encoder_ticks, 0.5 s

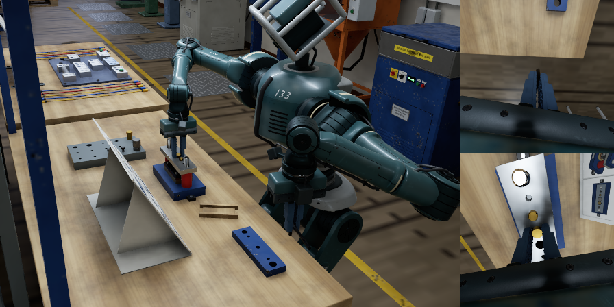R joints 109 70 -118 137 -94 78 -25, 308 -252 116, 1 0 -100, 100 3 1, 17. L joints 139 97 -116 127 -79 111 -65, 286 400 239, 0 -1 -100, -99 16 0, 5. Torso joints 379. Base. Camera 789 1099 809, -40 -81 -43, -90 43 4
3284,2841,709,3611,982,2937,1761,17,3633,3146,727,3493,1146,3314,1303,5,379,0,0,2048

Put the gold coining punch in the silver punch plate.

3290,2844,713,3614,986,2943,1762,31,3633,3146,728,3493,1148,3316,1304,0,379,0,0,2048
